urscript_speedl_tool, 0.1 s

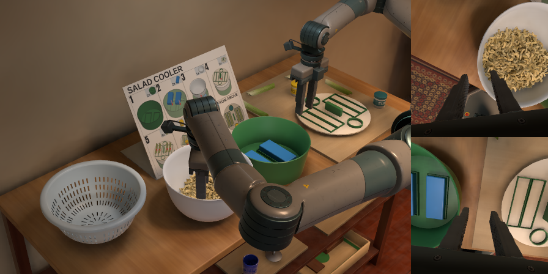R 335 1032 1585, -1 100 0, 74 0 67, 40. L 8 985 1136, 2 98 17, 12 -17 98, 42. Base. Camera 1172, 1 59 81, 100 -2 0

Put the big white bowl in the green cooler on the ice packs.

speedl(in_tool([0.015, 0.263, 0.027, 0.00, 0.00, 0.00]), a=5) # right
rq_move(175) # right
speedl(in_tool([0.000, 0.000, 0.000, 0.00, 0.00, 0.00]), a=5) # left
rq_move(171) # left
set_base([0.000, 0.000, 0.00])
